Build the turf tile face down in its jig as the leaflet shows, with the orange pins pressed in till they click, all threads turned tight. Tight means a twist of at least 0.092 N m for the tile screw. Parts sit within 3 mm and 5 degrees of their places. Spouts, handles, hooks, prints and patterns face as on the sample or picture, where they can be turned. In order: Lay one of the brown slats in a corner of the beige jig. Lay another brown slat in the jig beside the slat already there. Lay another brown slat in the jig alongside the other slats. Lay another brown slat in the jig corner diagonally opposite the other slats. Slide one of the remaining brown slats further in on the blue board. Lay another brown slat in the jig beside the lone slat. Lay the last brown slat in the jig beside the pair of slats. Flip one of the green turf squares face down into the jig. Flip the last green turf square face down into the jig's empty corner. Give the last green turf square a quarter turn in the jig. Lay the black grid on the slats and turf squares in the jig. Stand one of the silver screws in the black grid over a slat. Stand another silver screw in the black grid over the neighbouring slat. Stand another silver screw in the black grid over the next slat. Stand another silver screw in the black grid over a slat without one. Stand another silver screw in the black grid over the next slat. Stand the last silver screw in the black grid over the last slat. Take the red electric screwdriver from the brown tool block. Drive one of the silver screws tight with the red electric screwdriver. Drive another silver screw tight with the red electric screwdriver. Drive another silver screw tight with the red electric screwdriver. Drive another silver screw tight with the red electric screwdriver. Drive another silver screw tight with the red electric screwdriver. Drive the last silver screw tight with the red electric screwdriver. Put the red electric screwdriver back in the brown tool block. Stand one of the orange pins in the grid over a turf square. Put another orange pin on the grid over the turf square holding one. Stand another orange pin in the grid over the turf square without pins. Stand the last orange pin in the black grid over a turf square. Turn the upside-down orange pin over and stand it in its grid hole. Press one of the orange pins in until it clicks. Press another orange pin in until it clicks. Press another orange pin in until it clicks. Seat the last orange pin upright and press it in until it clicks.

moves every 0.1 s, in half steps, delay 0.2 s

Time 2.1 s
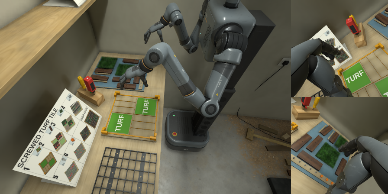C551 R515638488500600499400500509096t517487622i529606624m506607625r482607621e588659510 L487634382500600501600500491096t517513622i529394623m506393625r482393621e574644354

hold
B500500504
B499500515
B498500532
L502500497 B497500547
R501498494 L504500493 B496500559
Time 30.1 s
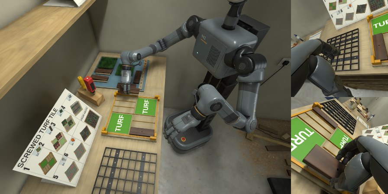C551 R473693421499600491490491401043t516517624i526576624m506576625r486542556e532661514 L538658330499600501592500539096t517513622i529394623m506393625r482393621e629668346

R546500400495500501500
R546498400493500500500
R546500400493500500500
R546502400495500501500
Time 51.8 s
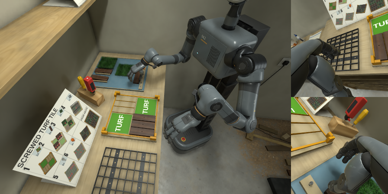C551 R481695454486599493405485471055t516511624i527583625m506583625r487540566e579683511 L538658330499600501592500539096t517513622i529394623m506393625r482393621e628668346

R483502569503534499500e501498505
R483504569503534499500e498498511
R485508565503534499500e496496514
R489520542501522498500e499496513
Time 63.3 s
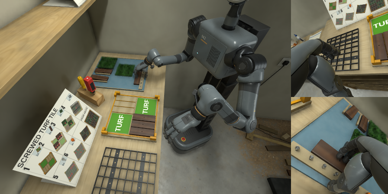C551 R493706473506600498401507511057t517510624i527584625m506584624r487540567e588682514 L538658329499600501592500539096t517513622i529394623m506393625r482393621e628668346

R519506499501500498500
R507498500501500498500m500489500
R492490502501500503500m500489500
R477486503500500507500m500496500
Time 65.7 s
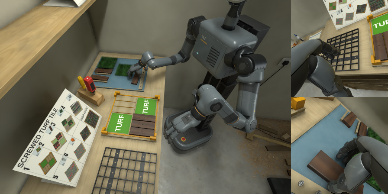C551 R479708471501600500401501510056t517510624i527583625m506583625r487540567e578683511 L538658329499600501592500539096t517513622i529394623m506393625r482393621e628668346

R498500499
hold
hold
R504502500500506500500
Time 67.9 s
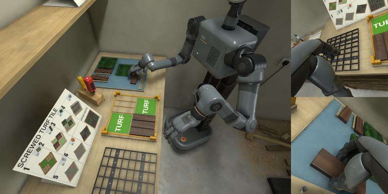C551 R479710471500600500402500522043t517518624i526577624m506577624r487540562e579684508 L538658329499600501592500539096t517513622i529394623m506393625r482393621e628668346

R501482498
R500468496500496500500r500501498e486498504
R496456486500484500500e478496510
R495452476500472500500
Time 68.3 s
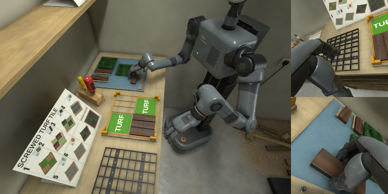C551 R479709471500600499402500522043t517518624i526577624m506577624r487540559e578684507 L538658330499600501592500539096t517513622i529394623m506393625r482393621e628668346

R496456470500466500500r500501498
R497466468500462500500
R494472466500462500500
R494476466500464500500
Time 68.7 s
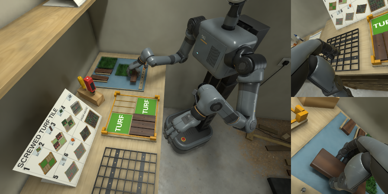C551 R478699466500600500400500505043t517518624i526577624m506577624r487541558e573683510 L538658330499600501592500539096t517513622i529394623m506393625r482393621e628668346

R493482464500464500500
R494486462498464499500
R495490460498464499500
R493492459499464502500
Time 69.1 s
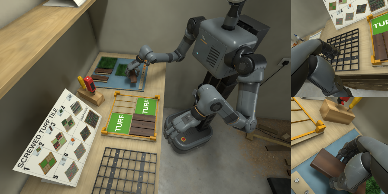C551 R477694459500600500403500477043t517518624i526577624m506577624r487542556e567681512 L538658330499600501592500539096t517513622i529394623m506393625r482393621e628668346

R494494458499462502500
R494498458500464500500
R493498457500464500500
R493498457498464499500
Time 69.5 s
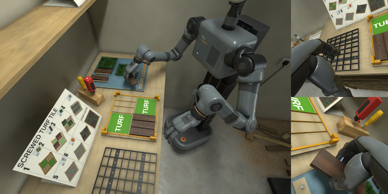C551 R476693450500600500413500451043t517518624i526577624m506577624r487542556e561679512 L538658330499600501592500539096t517513622i529394623m506393625r482393621e628668346

R493498457497464501500
R494500458499464502500
R494500458500464500500
R493498457500464500500
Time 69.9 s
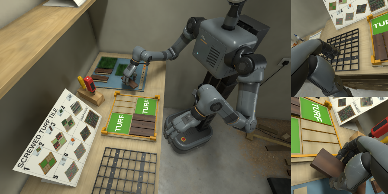C551 R474693440501600499430500429043t517518624i526577624m506577624r487542556e553677511 L538658329499600501592500539096t517513622i529394623m506393625r482393621e628668346

R493500457499464502500
R493502457499462502500
R494502458498464499500
R494502458498464499500
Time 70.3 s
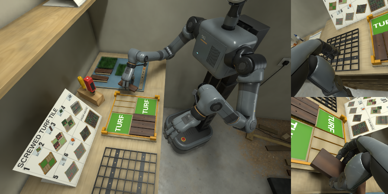C551 R473693431500600499452500412043t517518624i526577624m506577624r487542556e545673508 L538658329499600501592500539096t517513622i529394623m506393625r482393621e628668346

R493508457500464500500
R493516459499466502500
R495524472499476502500
R498530487500488500500
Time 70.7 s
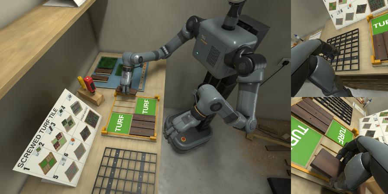C551 R471695422501600499478500402043t517518624i526577624m506577624r487542556e537668503 L538658330499600501592500539096t517513622i529394623m506393625r482393621e628668346

R500520496
hold
hold
hold
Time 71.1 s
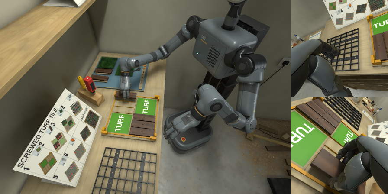C551 R471700418501600499490499401043t517518624i526577624m506577624r487542556e535667500 L538658329499600501592500539096t517513622i529394623m506393625r482393621e628668346

R500508500
R500516500
R500524500502500501500
R500528500
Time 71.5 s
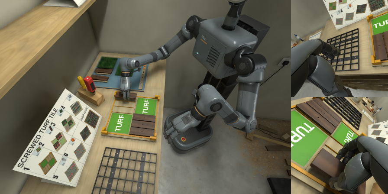C551 R471701418501600499489499401043t517518624i526577624m506577624r487542556e535667500 L538658329499600501592500539096t517513622i529394623m506393625r482393621e628668346

R500524500
R500518500
R500512500
R500508500
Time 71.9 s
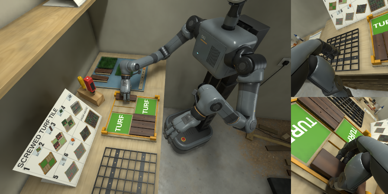C551 R471707418500600500489500401043t517518624i526577624m506577624r487542556e536668499 L538658329499600501592500539096t517513622i529394623m506393625r482393621e628668346

hold
hold
R500502500t500510499i500495500m500495500r500501500
Rt500503500i500498500m500498500
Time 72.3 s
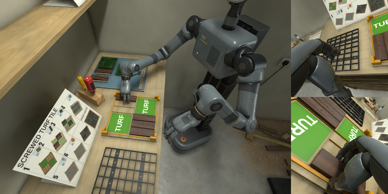C551 R471708418500600500489500401043t517518624i526577624m506577624r487542556e536668499 L538658330499600501592500539096t517513622i529394623m506393625r482393621e628668346

Rt500499500i500501500m500501500r500499500
Rt500499500i500501500r500499500
Rt500498500i500502500m500502500
Rt500498500i500503500m500503500
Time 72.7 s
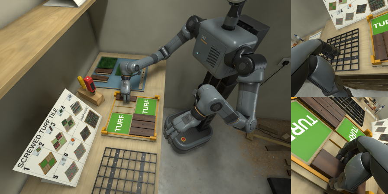C551 R471708418500600500489500401045t517516624i526578624m506578625r487542556e536668499 L538658329499600501592500539096t517513622i529394623m506393625r482393621e628668346

Rt500495500i500504500m500505500r500500502
Rt500494500m500503500r500499505
Rt500496500r500499505
Rt500499500r500499506
Rr500499506
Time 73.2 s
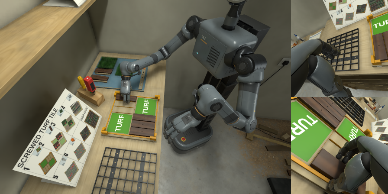C551 R471709418500600500489500401054t517512624i527582625m506582625r487541558e536668499 L538658329499600501592500539096t517513622i529394623m506393625r482393621e628668346

R502498501
R502496501r500500503
R500496500
R500496500
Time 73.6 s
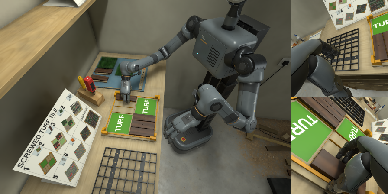C551 R471708418500600500490500401055t517511624i527582625m506582625r487540566e536668499 L538658329499600501592500539096t517513622i529394623m506393625r482393621e628668346

hold
hold
hold
R499484502m500501500
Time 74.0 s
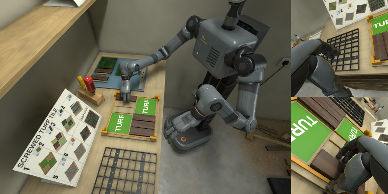C551 R471708418500600500489500401055t517511624i527582625m506582625r487540567e536668499 L538658329499600501592500539096t517513622i529394623m506393625r482393621e628668346

R496466507
R479452525500506500500
R460448549503514499500
R445460567504518498500
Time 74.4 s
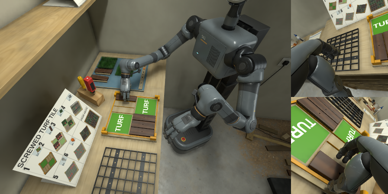C551 R470703419500600500489500401055t517511624i527583625m506583625r487540567e535668500 L538658329499600501592500539096t517513622i529394623m506393625r482393621e628668346

R437478577504520498500
R434492582504522498500
R433496584504520498500
R432500581505520499500
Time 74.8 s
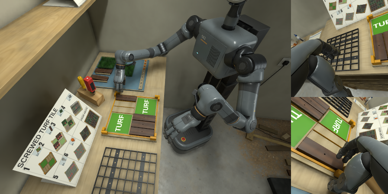C551 R457696434502600503475503403055t517511624i527583625m506583625r487540567e532664504 L538658330499600501592500539096t517513622i529394623m506393625r482393621e628668346

R432500581504520500500
R434500582504520500500
R434500582504520500500
R433500584505520499500
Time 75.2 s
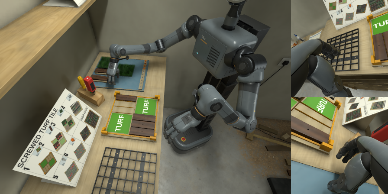C551 R443696452504600505461506408055t517511624i527583625m506583625r487540567e528659508 L538658329499600501592500539096t517513622i529394623m506393625r482393621e628668346

R434502582504520498500
R434504578503520499500
R441510570504518500500
R462520545504512500500
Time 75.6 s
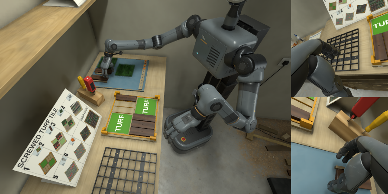C551 R428697470507599508448510415055t517511624i527583625m506583625r487540567e522651509 L538658330499600501592500539096t517513622i529394623m506393625r482393621e628668346

R485528519
R498520503
hold
hold
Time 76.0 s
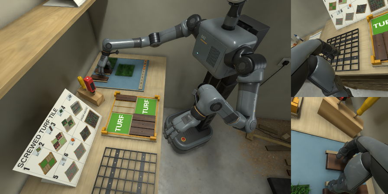C551 R421701479508599509442512420055t517511624i527583625m506583625r487540567e517644505 L538658330499600501592500539096t517513622i529394623m506393625r482393621e628668346

hold
R498514499
R499528497
R499530497
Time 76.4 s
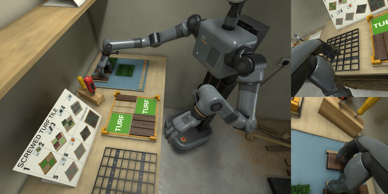C551 R421702478507599509442512420055t517511624i527583625m506583625r487540567e517644505 L538658330499600501592500539096t517513622i529394623m506393625r482393621e628668346

R501526498
R508518498
R517512498
R529510498
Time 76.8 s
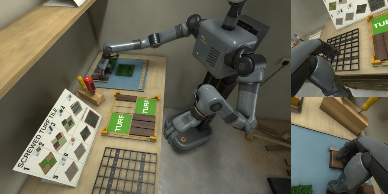C551 R421707478507599510442512419055t517511624i527582624m506583624r487540567e517644503 L538658329499600501592500539096t517513622i529394623m506393625r482393621e628668346

R536510498
R539508500
R540508498
R540508498
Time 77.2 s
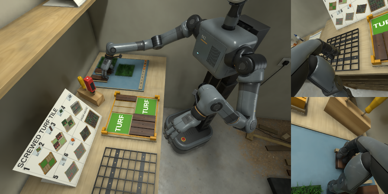C551 R427708477506599509442511419056t517511624i527583624m506583624r487540567e521651508 L538658329499600501592500539096t517513622i529394623m506393625r482393621e628668346

R540508498
R539504497
R536498498
R536498498
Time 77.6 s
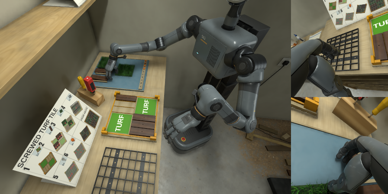C551 R436709476507599509442511419056t517511624i527583624m506584625r487540567e529658514 L538658330499600501592500539096t517513622i529394623m506393625r482393621e628668346

R537500496
R537500496
R536500498
R532494497
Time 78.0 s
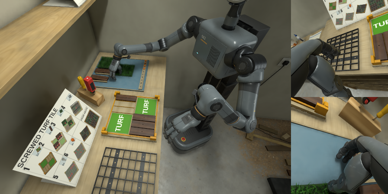C551 R444709475507599509442511420056t517511624i527583624m506584625r487540567e535662518 L538658330499600501592500539096t517513622i529394623m506393625r482393621e628668346

R521488496500498500500
R494488494497488501500
R470490492495476501500
R456492488492470502500
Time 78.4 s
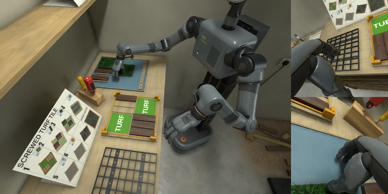C551 R449707474506599509443511418056t517511624i527583624m506584625r487540567e540665522 L538658330499600501592500539096t517513622i529394623m506393625r482393621e628668346

R451496488492466502500
R453496489494466503500
R456494488493468505500
R464496491494474503500
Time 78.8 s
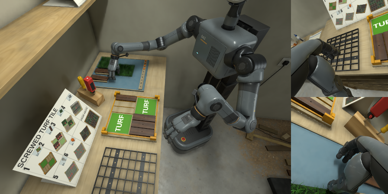C551 R439706472504600505463506407056t517511624i527583624m506584625r487540567e530658517 L538658330499600501592500539096t517513622i529394623m506393625r482393621e628668346

R473498494496480502500
R488500497
hold
hold
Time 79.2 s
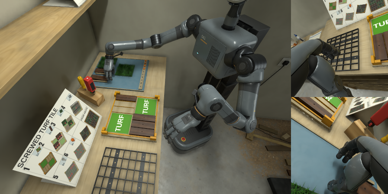C551 R432705470501600501481501402056t517511624i527583624m506584625r487540567e520648507 L538658329499600501592500539096t517513622i529394623m506393625r482393621e628668346

hold
hold
R495500501500506500500
R490500506501514498500
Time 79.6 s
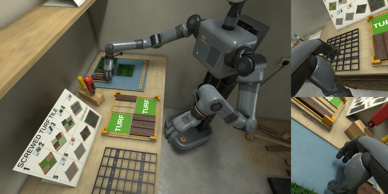C551 R432705471501600501480502402056t517511624i527583624m506584625r487540567e519648507 L538658330499600501592500539096t517513622i529394623m506393625r482393621e628668346

R485500510504522498500
R480498511505530499500
R477498512505534499500
R477500512504534498500
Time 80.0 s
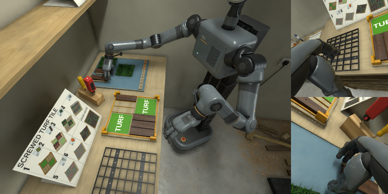C551 R430705472502600503468504405056t517511624i527583624m506584625r487540567e519648507 L538658330499600501592500539096t517513622i529394623m506393625r482393621e628668346

R477500512504534498500
R477500512505534499500
R477500512506532497500
R479500513505530499500
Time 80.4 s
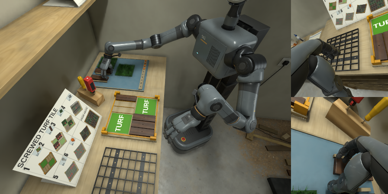C551 R424705475505600506445508417056t517511624i527583624m506584625r487540567e520648507 L538658330499600501592500539096t517513622i529394623m506393625r482393621e628668346

R483506509504524500500
R490516506503516499500
R494516503
R499514502500502500500
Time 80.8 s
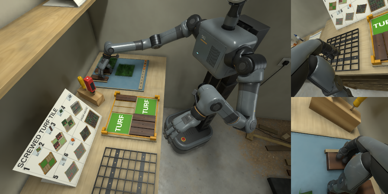C551 R421706477508599508431511429056t517511624i527583624m506584625r487540567e519648505 L538658329499600501592500539096t517513622i529394623m506393625r482393621e628668346

hold
R502508501
hold
hold
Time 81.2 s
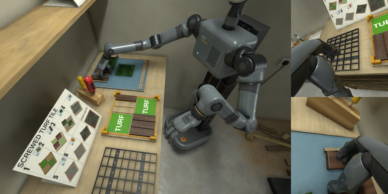C551 R420708477508599508428511431055t517511624i527583624m506583624r487540567e518647504 L538658329499600501592500539096t517513622i529394623m506393625r482393621e628668346

R506508501
R511508502i500501501
R516508500
R519508499
R519508499
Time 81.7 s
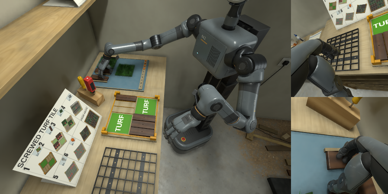C551 R420708477507599507428510431055t517511624i527583624m506583624r487540567e519649505 L538658329499600501592500539096t517513622i529394623m506393625r482393621e628668346

R514508499i500499500
hold
Ri500498500
R504508500
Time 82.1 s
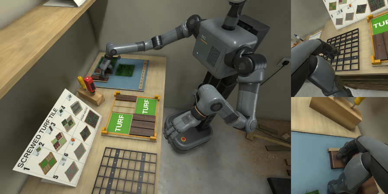C551 R423707477507599507428510431057t517511624i527585625m506584625r487540567e522652508 L538658330499600501592500539096t517513622i529394623m506393625r482393621e628668346

Ri500497499
R504506500t500496500i500501499m500503500
R503494502t500490500i501508500m500509500
R502480504501502498500t500485500i501516500m500517500
R499466522501512498500t500483499i502518500m500519500
R498464543501524498500t500485498i501514499m500516500
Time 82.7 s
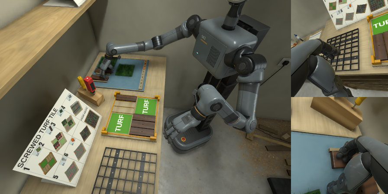C551 R424707477508599508428511431062t517507624i527586624m506586625r487540567e522652508 L538658329499600501592500539096t517513622i529394623m506393625r482393621e628668346

R498468556500532500500i501508499m500508500
R498474559500534500500
R495478561500534500500
R496478560500534500500
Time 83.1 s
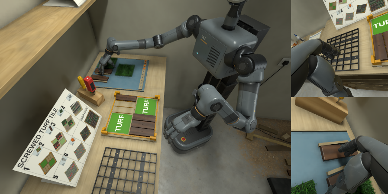C551 R424700486510599506416511446096t517488622i529605624m506607625r487540567e524652513 L538658329499600501592500539096t517513622i529394623m506393625r482393621e628668346

R496478560502536501500
R497478561502536501500
R497478561500536500500
R497478561500536500500
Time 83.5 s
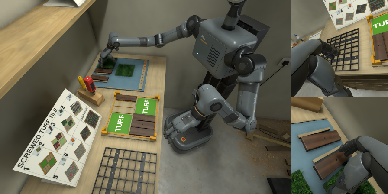C551 R422695499510599504405511470096t517488622i529606623m506607625r487540567e527653519 L538658329499600501592500539096t517513622i529394623m506393625r482393621e628668346

R496476560500534500500
R496478560500534500500
R496478560500536500500
R497478561502536501500
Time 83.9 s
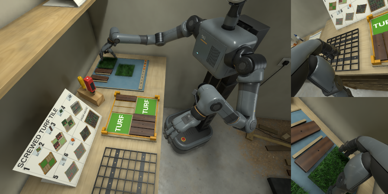C551 R422690511511599501401511493096t517488622i529606623m506607625r487540567e528652522 L538658330499600501592500539096t517513622i529394623m506393625r482393621e628668346

R498478559502534501500
R498478559500534500500
R496476560500536500500
R495478557500534500500
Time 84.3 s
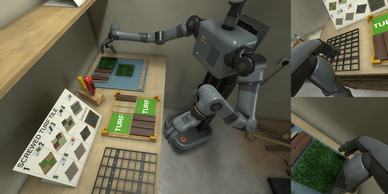C551 R421685525510599498403510523096t517488622i529606623m506607625r487540567e528651524 L538658330499600501592500539096t517513622i529394623m506393625r482393621e628668346

R497482545500526500500
R500488532501518498500
R499494518503510499500
R500498504502504501500
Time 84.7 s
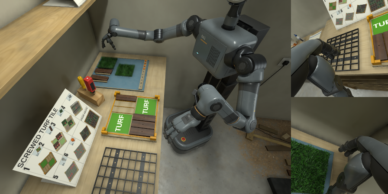C551 R420681536510599496411510544096t517488622i529606623m506607625r487540567e526647525 L538658330499600501592500539096t517513622i529394623m506393625r482393621e628668346

hold
hold
R495492501
R486482504
